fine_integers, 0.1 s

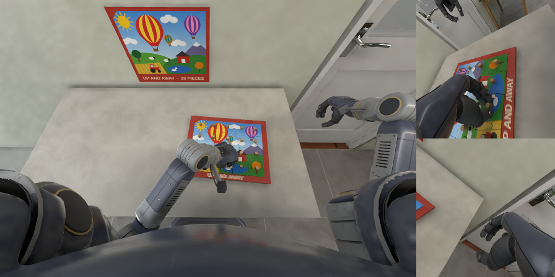R 441 -426 136, 0 0 -100, 100 0 0, 26, tips 15 27 124, 23 67 125, 6 67 125, -10 40 66, -21 39 60. L 301 -67 35, 1 1 -100, -49 87 1, 9, tips 15 -35 124, 24 -59 125, 6 -59 125, -10 -41 60, -22 -40 55. Base. Head 0 62. Camera 96 -2 637, 47 0 -88, 0 -100 0
44144,-42601,13643,22174,22248,20,2574,1475,2652,12390,2326,6733,12512,612,6719,12493,-986,3995,6595,-2150,3901,5966,30092,-6724,3550,-7997,30294,146,908,1516,-3519,12406,2383,-5907,12524,585,-5947,12513,-981,-4105,6042,-2163,-4031,5528,0,0,0,7,10816

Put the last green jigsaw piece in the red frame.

44132,-42608,13651,22171,22245,16,2562,1492,2696,12387,2325,6738,12510,610,6671,12500,-991,3992,6581,-2107,3908,5914,30092,-6726,4324,-7993,30292,142,2022,1517,-2864,12407,2384,-6559,12525,585,-6598,12516,-981,-4105,6192,-2151,-4032,5633,9,-1,-1,9,10812
